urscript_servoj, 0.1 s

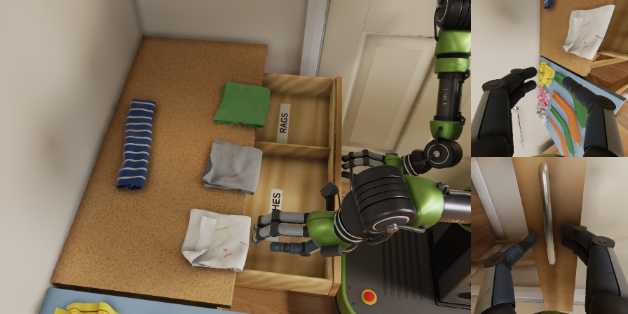R joints -92 -19 69 -53 -63 120, 291 -57 683, 100 5 -8, 8 1 100, 37, tips 0 -28 145, 12 26 147, -12 26 147. L joints 18 -16 134 6 -100 -17, 472 297 961, 85 -1 -53, -53 1 -85, 40, tips 0 29 145, 12 -28 147, -12 -28 146. Torso joints 644. Base. Camera 464 633 1697, 10 -56 -82, -99 -14 -3
servoj([-1.6104, -0.3317, 1.2120, -0.9225, -1.0991, 2.0945]) # right
rq_move(179) # right
set_thumb([0.000, -0.028, 0.145]) # right
set_index([0.012, 0.026, 0.147]) # right
set_middle([-0.012, 0.026, 0.147]) # right
servoj([0.3135, -0.2862, 2.3355, 0.0974, -1.7467, -0.2943]) # left
rq_move(174) # left
set_thumb([0.000, 0.029, 0.145]) # left
set_index([0.012, -0.028, 0.147]) # left
set_middle([-0.012, -0.028, 0.146]) # left
set_torso([0.644])
set_base([0.000, 0.000, 0.0000])

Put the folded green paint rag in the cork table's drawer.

servoj([-1.6140, -0.3314, 1.2133, -0.9204, -1.1022, 2.0950]) # right
rq_move(182) # right
set_thumb([0.000, -0.027, 0.145]) # right
set_index([0.012, 0.025, 0.147]) # right
set_thumb([0.000, 0.030, 0.145]) # left
set_index([0.012, -0.028, 0.146]) # left
set_middle([-0.012, -0.029, 0.146]) # left
